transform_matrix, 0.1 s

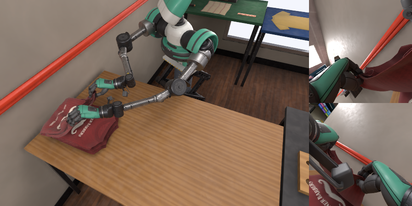R 694 13 995, 66 -31 -69, 57 -39 72, 0, tips 19 45 122, 24 59 126, 5 55 125, -12 50 122, -27 52 110. L 849 127 1015, 80 -24 -55, -46 33 -82, 0, tips 12 -44 123, 21 -58 126, 3 -56 126, -12 -50 121, -28 -52 109. Base. Camera 871 821 1746, -40 -54 -74, -79 62 -3
right matrix: 0.489 0.573 0.658 0.694 0.869 -0.388 -0.307 0.013 0.079 0.721 -0.688 0.995; gripper: 0.000; thumb: 0.019 0.045 0.122; index: 0.024 0.059 0.126; middle: 0.005 0.055 0.125; ring: -0.012 0.050 0.122; little: -0.027 0.052 0.110
left matrix: -0.384 -0.462 0.799 0.849 -0.910 0.333 -0.245 0.127 -0.153 -0.822 -0.549 1.015; gripper: 0.000; thumb: 0.012 -0.044 0.123; index: 0.021 -0.058 0.126; middle: 0.003 -0.056 0.126; ring: -0.012 -0.050 0.121; little: -0.028 -0.052 0.109
base: 0.000 0.000 0.000

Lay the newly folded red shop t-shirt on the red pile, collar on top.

right matrix: 0.489 0.572 0.659 0.691 0.869 -0.383 -0.312 0.018 0.074 0.725 -0.684 0.987; thumb: 0.020 0.073 0.106; index: 0.019 0.036 0.116; middle: 0.005 0.045 0.120
left matrix: -0.376 -0.463 0.803 0.847 -0.915 0.323 -0.242 0.132 -0.148 -0.825 -0.545 1.004; thumb: 0.017 -0.057 0.117; index: 0.020 -0.046 0.122; middle: 0.004 -0.051 0.123
